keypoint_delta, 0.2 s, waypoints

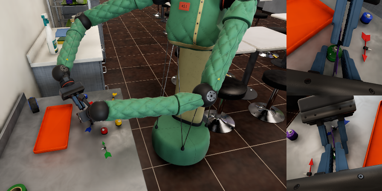R -304 585 743, 56 57 -60, -73 0 -69, 7. L -295 620 731, -56 57 60, 73 0 69, 29. Camera 639, 0 57 82, 100 0 0

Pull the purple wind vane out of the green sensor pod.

R499487500496500495506500504 L500501500479500481520500519
